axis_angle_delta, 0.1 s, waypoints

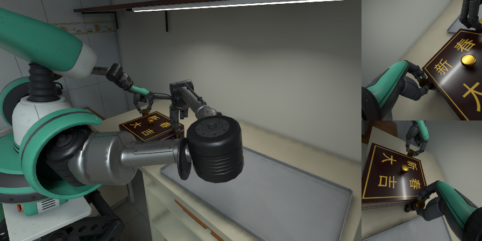R 464 -80 120, -1 0 -100, 59 81 0, 18, tips 13 30 124, 24 61 125, 6 66 125, -10 43 56, -22 42 51. L 475 162 118, 0 0 -100, -96 26 0, 18, tips 17 -30 124, 24 -64 126, 5 -63 125, -10 -43 56, -22 -42 51. Base. Camera -15 -643 529, 60 66 -46, 73 -68 -3

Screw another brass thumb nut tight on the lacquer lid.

right rotation: -0.01 0.00 -1.00 31.4; gripper: 0.2; thumb: 0.5 2.4 -0.9; index: -0.2 -1.0 -0.3; middle: 0.0 -1.4 -0.6; ring: 0.0 0.0 0.0; little: 0.0 0.0 0.0
left position: 0.1 0.1 0.2; rotation: 0.00 -0.02 -1.00 30.6; gripper: 0.3; thumb: 0.0 -2.4 -0.9; index: -0.2 1.5 -0.5; middle: 0.1 0.8 -0.4; ring: 0.0 0.0 -0.1; little: 0.0 0.0 0.0
base: 0.0 0.0 0.0
